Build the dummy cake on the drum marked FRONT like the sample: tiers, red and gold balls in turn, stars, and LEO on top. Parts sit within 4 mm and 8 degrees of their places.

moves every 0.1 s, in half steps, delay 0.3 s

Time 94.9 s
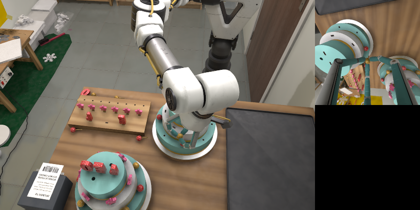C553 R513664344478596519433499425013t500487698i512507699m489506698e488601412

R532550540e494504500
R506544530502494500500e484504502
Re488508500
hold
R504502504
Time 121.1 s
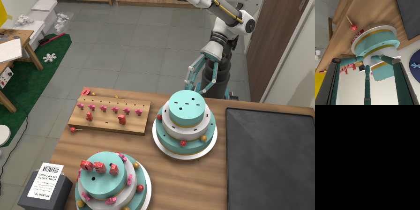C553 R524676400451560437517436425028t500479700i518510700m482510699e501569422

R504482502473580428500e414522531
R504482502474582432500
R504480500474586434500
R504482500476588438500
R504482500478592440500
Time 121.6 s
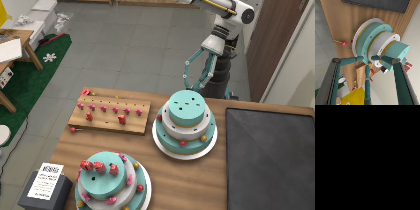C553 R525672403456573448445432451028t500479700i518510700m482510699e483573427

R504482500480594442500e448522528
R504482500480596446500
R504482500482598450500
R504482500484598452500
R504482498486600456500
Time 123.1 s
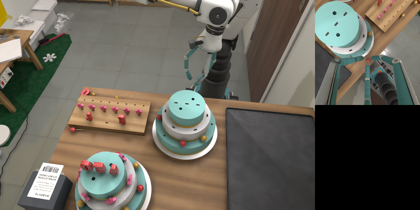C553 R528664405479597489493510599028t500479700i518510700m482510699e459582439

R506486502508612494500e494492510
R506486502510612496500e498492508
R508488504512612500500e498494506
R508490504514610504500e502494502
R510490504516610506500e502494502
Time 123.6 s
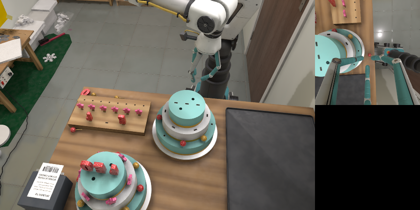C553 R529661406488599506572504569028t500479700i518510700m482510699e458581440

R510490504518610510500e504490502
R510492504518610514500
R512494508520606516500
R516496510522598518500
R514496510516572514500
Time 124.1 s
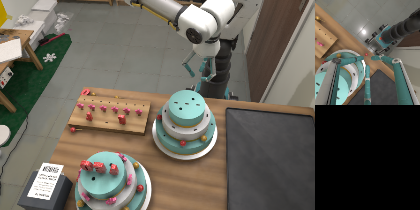C553 R531659407498598522600503498028t500479700i518510700m482510699e459579441

hold
R504496504504516504500
hold
hold
hold
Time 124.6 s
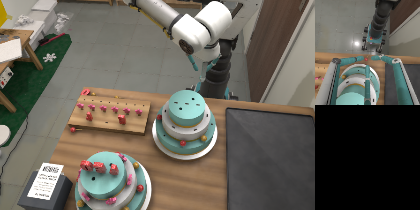C553 R533658409505594533580516442028t500479700i518510700m482510699e461577440

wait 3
R504496502
R504484502498500500500e494496504
R504466504e496484506
R504446504e496472510
R504438504e498468508
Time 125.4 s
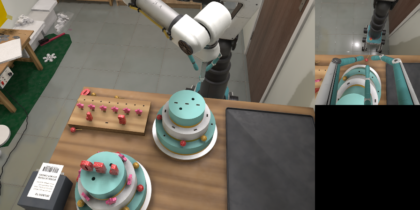C553 R533658410505594534579517441028t500479700i518510700m482510699e461577440

R502438502e498466506
R502440500e498464506
R502444500e500462504
R502444500e500462504
R502446500e500464504
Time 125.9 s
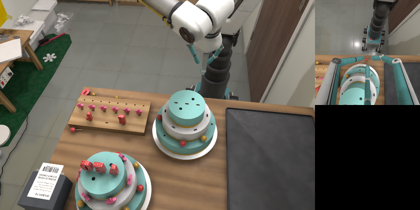C553 R533649410505594533579517441028t500479700i518510700m482510699e461571442

R502452500e498468502
R504454502e498466502
R502462502e498466500
R502474500
hold
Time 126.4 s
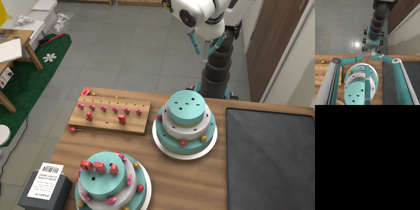C553 R533638410505594533579517441028t500479700i518510700m482510699e462563442

hold
R502498500502500500500
R504496502
hold
hold
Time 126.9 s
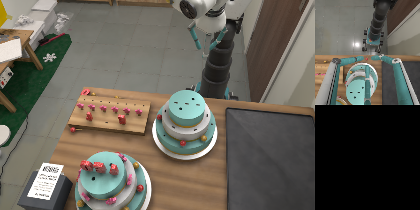C553 R533633410505594533579517441028t500479700i518510700m482510699e462558442

R502518504494488496500
R502542508488474492500
R500570512480448486500
R500584514472426482500
R500594516468410482500
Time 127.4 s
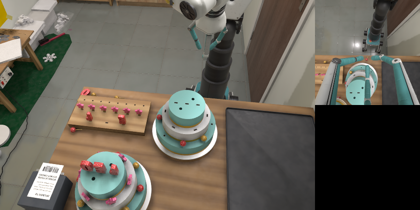C553 R533633410505594534579517441028t500479700i518510700m482510699e462559442

R500596516466404484500
R502598516466402488500
R502598514466402492500e468546516
R502598514466400496500e474542514
R500598514466400500500e476540514
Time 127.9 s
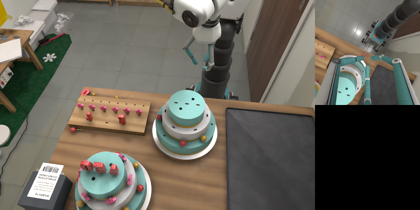C553 R533651411503598518599500486028t500479700i518510700m482510699e456568444

R500600514468398506500e484538506
R500600512468400510500
R500600510468402514500
R502598508470408516500
R502588504478430514500e506534484
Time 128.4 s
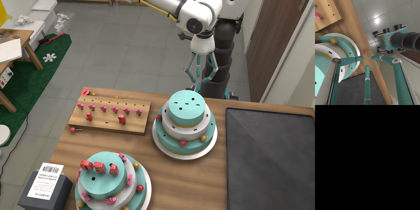C553 R532670412501600498588500548028t500479700i518510700m482510699e451576445

R504574500486456510500
R504546496492478506500
R502524498
hold
hold
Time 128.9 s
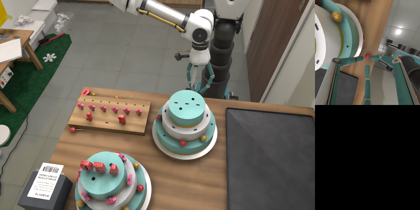C553 R531691412500597477540521589028t500479700i518510700m482510699e452584442

R502498502
hold
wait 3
R502508500
R502518496
R502526496
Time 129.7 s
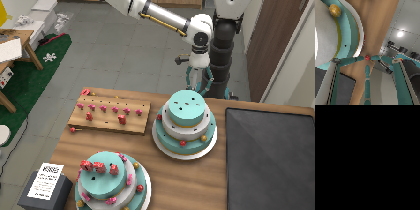C553 R531695411500597476536523590028t500479700i518510700m482510699e453586441

R502528494
R502524494
R504518496
hold
hold
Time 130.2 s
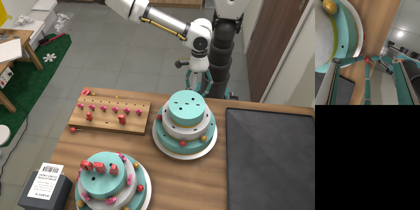C553 R531699410500597476536523590028t500479700i518510700m482510699e453588441

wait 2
Rt500506500i495497500m504497500
Rt500511500i490495500m509495500
Rt500504499i495498499m504498499
Rt500507497i491495496m509495496
Rt500509496i488493495m512493495
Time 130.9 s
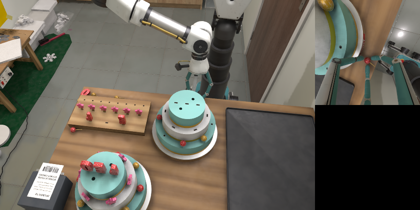C553 R532701410500597476536523590026t500481700i517510700m483510699e454590440

hold
Re490512510
Re480544522
Re470570534
Re468590542
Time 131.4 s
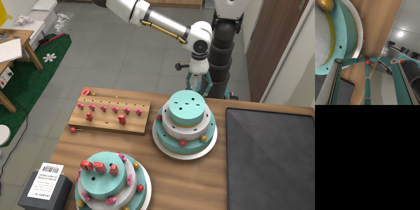C553 R532701410500597476536523590016t500486699i512507699m487508699e454590440

Re472592544
Re476592546
Re482590544
Re486590546
Re492590546
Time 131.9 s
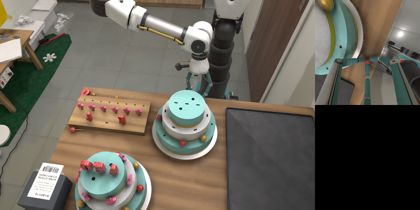C553 R532701410500597476536522591014t500487699i512507699m487507699e450603445

Re496588546
Re502586546
Re506584544
Re510584544
Re514584546
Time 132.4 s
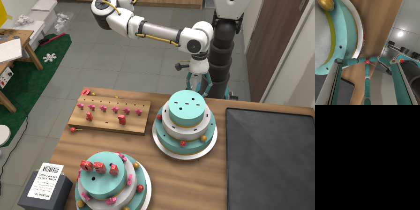C553 R532701410500597476536522591013t500487698i511506699m488507698e448621453

Re520582546
Re524582546
Re528580546
Re534580546
Re538580546
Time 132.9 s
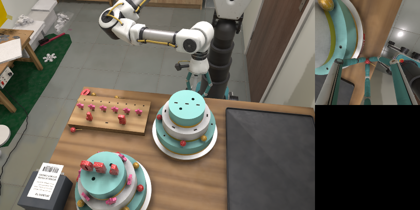C553 R532701410500597476536522591013t500488698i511506699m488507698e450639461

Re542578544
R502494502e534556532
R500486502e518528516
R500470502494496500500e498502510
R498456502486490498500
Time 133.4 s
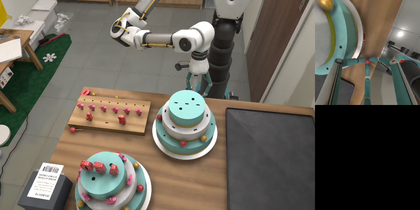C553 R532701410500597476536522591013t500488698i511506699m488507698e458656470

R492454504466474496500
R486460508446458492500
R488472510446458494500
R492482510460470496500
R500488504476484498500
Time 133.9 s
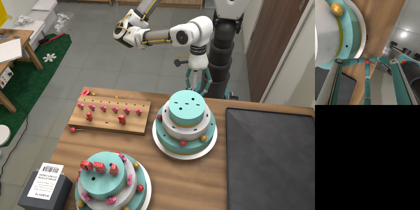C553 R531696409502596472533526591013t500488698i511506699m488507698e457657474

R502494500486490500500t500505498i491494496
R504496500490494500500
R502496502490494500500
R500496502490494500500
R500496502490494500500
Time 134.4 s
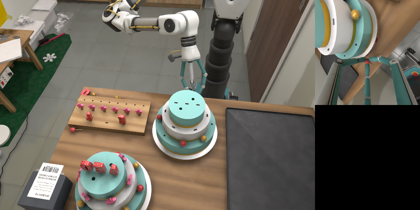C553 R530691409514583447515551584013t500488698i511506699m488506698e446650492

R500496502490494500500
R500496502490494500500
R500496502490494500500
R514492500488490500500e498500532
R532486492486486498500e540560552
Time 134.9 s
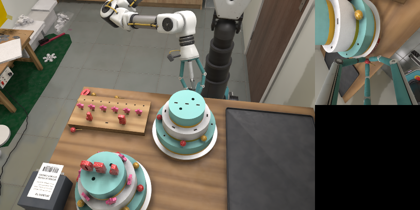C553 R530690409516580442512557581013t500487698i511505698m488506698e443647497

R530484490486488498500e585614587
R502494498490494500500e623638629
R476504508492500502500e637622643
R474508510492500502500e631596627
R484504508490500502500e623572601
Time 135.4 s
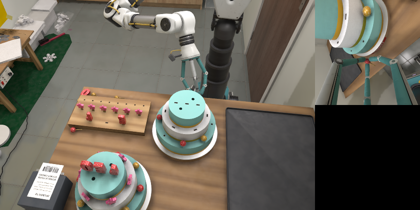C553 R533688407522574437506564577013t500487698i511505698m488506698e448654504

R490502506490498502500e617556585
R490498506474490506500e591520615
R488494506450478508500m509494496e569478657
R486490506432472512500e543444672
R482488506428476514500e501422644
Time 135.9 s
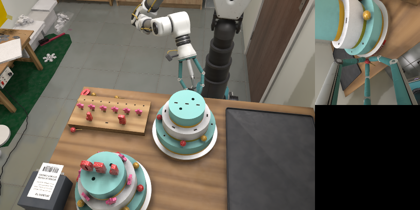C553 R530688408523571433505568573013t500487698i511505698m488506698e474675527

R482486502428480514500e435402592
R482486498432484514500e362380527
R476478492432488513500
R468466488432492513500
R458450478448494512500
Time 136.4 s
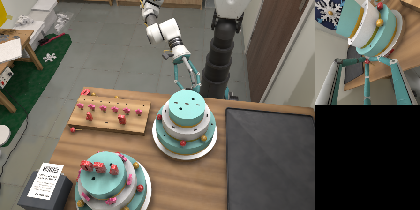C553 R528685407532541415489591540013t500487698i511505698m488505698e481667554

R456440470
R472456462
R490484462
R502502470
hold
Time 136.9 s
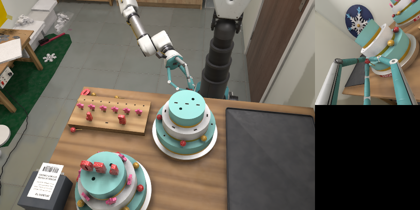C553 R521676404536509407479598501012t500487698i511505698m488505698e451645544

hold
hold
hold
hold
hold
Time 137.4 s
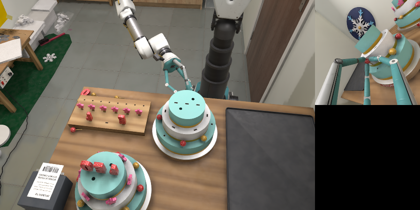C553 R520674398537507407479598499012t500487698i511505698m488505698e449646539

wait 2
R502500502
R498502504
R496506506
R496506504
R498508504
R500506502
R502506502
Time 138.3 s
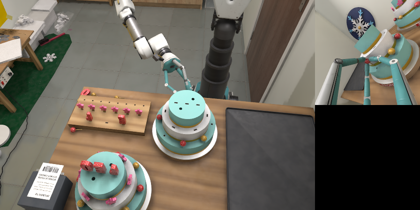C553 R519675398537507407479598499012t500487698i511505698m488505698e449645539

R504506500
R506504500
R508502500
R508500500
R506500496
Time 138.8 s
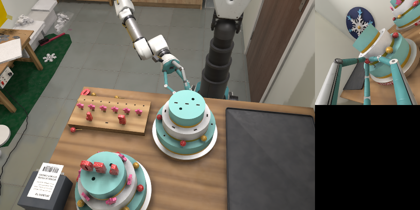C553 R519677399537507407479598499012t500487698i511505698m488505698e448645538

hold
R498500496
hold
R500502502
R504504502
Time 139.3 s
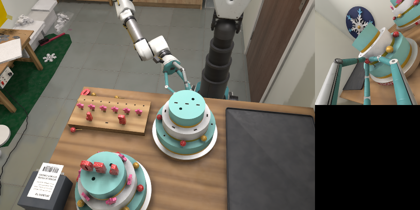C553 R520677398537507407479598499012t500487698i511505698m488505698e449646538

R506504502502500502500
R506506502
R504506502502500504500
R504506502
R502504500
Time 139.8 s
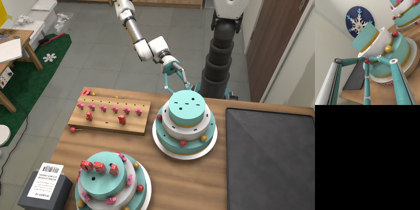C553 R519678398537507407479598499013t500486698i511505698m488505698e449646538

R502504500
R502504500
Rt500507499i492494497
R504502502
hold
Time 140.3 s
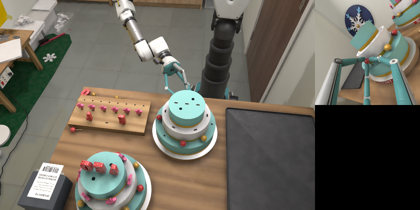C553 R519680398537509407478597500013t500486698i511505698m488505698e449647538

hold
hold
Rt500505498i493495497m507496497
Rt500502499i497498499m503498499
Rt500499500i500501500m499500500
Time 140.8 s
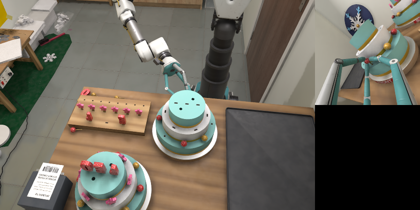C553 R520681398537509407477597500013t500486699i511505699m488505698e449647538

Rt500499500i501501500m499500500
Rt500499500i501501500m498501500
Rt500498500i502501500m498501500
Rt500497500i502501500m498501500
hold
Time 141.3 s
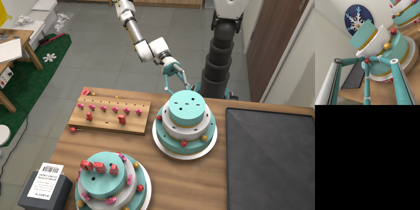C553 R520681398537509407477597500018t500484699i513506699m486506698e449647538

Ri502502500m499501500
Rt500499500
R502496502m499502501
R500496506i501501500
R498496512
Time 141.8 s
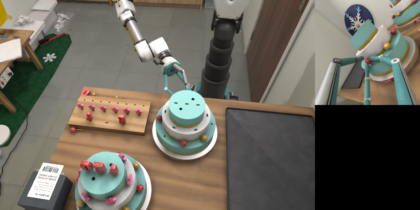C553 R520681398537509407477597500024t500481699i516508699m484508699e449647538

R490496528
R480494544502500502500
R460492550512500510500
R440488546524500518500
R426486537534498526500
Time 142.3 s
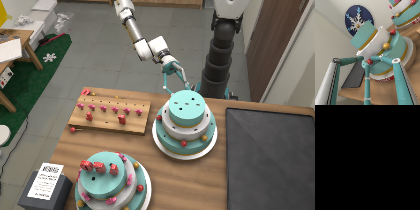C553 R518680401537509407477597500026t500480699i517509699m483510699e448645539

R424486525538496528500
R430488516538494530500
R434488510540494528500e500450530
R430488510542494530500e514486538
R408488509552490538500e502486512
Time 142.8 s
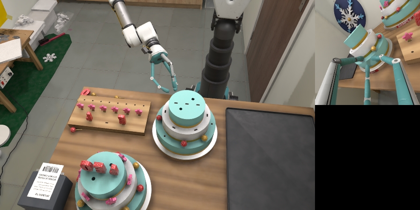C553 R506680409535528411465592516026t500480699i517510699m483510699e440622543

R384490507566486546500e478476462
R362494505578482553500e453442412
R350494503584480553500e437392366
R346498503586476551500
R350504497586476547500
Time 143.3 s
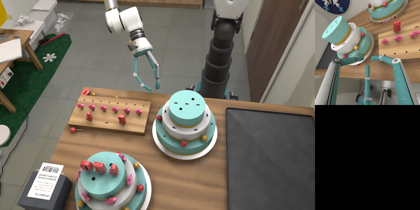C553 R488681412529563429443572540026t500480699i517510699m483510699e438615545

R366514495578476541500
R386522493564480532500e505376324
R420528497542486520500e513422374
R450532500524494512500e511460424
R476526502
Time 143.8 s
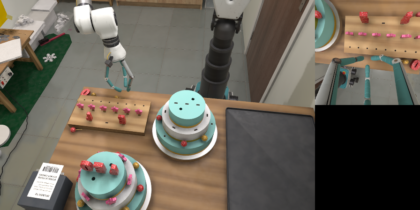C553 R453686416507599486418514555026t500480699i517510699m483510699e428588512

hold
R498504502
hold
hold
hold
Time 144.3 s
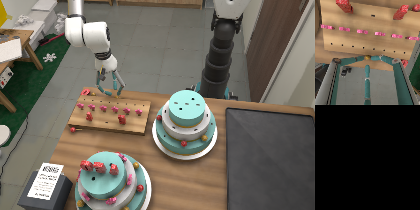C553 R444691416501600501415500552026t500480699i517510699m483510699e430578494

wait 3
R504502502t500505500i496498500m504498500
R504508502t500510500i491495500m509495500e502496492
R504512502t500502499i497498499m504498499e502492492
R502512500t500506498i491495497m509495497e504488486
R502510500t500503500i498499500m503498500e502496490
R502512500t500502501m502499501
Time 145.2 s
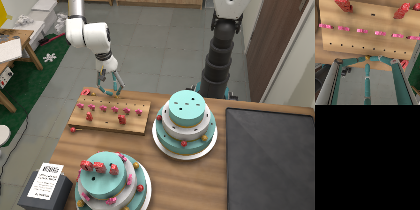C553 R444692416500600501415500552017t500485699i514508699m487508700e430578494

R502512502t500501502i500500502
R502510502t500502499i497498499m503498499
R502510502t500502500i499500500m500500501
R502508502
R502506502i501501501m498501501
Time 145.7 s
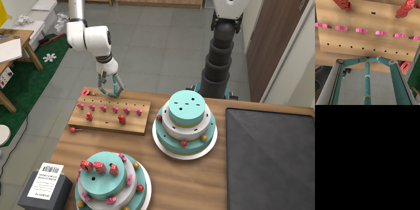C553 R444695416500600501415500552006t500490700i508505699m492505699e431576491

R502504502
R504502502
hold
hold
hold
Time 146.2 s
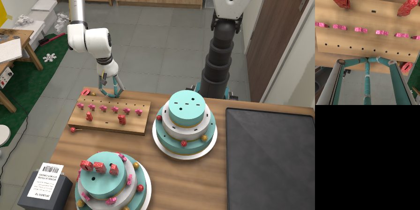C553 R444697416500600500415500552005t500491699i508505699m492505700e431577490

R502498500
hold
hold
Ri501499501
R502498502
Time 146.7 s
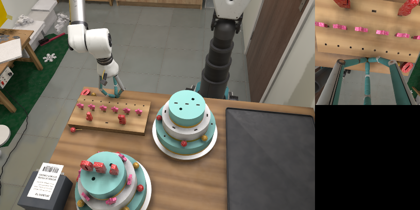C553 R444698416500600500415500552005t500491699i507505699m492505700e431577490

R502500502i502499501
hold
hold
R506500506
R508500510i503499501
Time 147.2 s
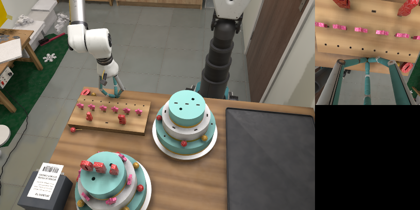C553 R444698416500600500415500553004t500491699i506505699m492505700e431577490

R512500514
R512498516i502500500
R514498518
R512500516i500501499
R512500518i499501500
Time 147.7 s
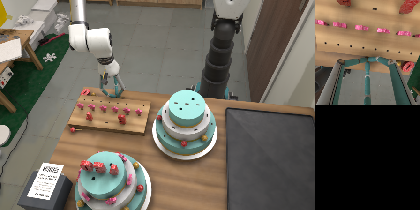C553 R445698418500600500415500552006t500491699i509504700m492505700e431577491

R512500518i498500500
R512502518i498500500
R512502516
R510502512
Ri498499499m501500499
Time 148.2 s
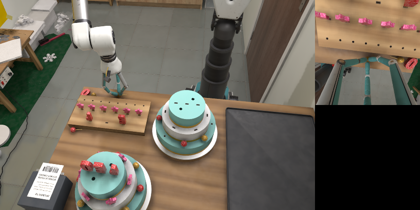C553 R447698421500600500415500552006t500491699i509505700m492505700e430577494

hold
hold
hold
R502498502i498500500
hold
